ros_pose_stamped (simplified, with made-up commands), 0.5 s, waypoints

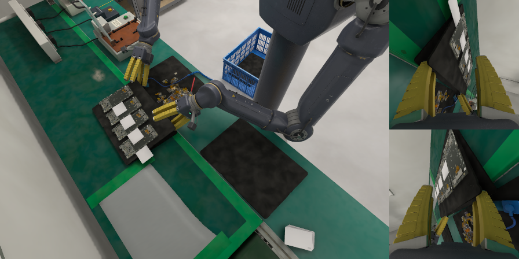R 597 -301 837, 69 51 -52, -42 -30 -86, 88. L 589 -48 835, 79 -33 -52, 48 -20 85, 89. Camera 696 434 1608, -22 -43 -88, -84 54 -6
right_pose: {position: {x: 0.5973, y: -0.3012, z: 0.8371}, orientation: {x: -0.776, y: 0.394, z: -0.223, w: 0.439}}
right_gripper: {position: 0.0883}
left_pose: {position: {x: 0.5886, y: -0.0479, z: 0.8355}, orientation: {x: 0.726, y: 0.483, z: 0.272, w: 0.408}}
left_gripper: {position: 0.0887}

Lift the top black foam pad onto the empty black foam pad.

right_pose: {position: {x: 0.5792, y: -0.3018, z: 0.8313}, orientation: {x: -0.779, y: 0.397, z: -0.218, w: 0.434}}
right_gripper: {position: 0.0874}
left_pose: {position: {x: 0.5738, y: -0.0488, z: 0.8312}, orientation: {x: 0.727, y: 0.484, z: 0.268, w: 0.406}}
left_gripper: {position: 0.0883}
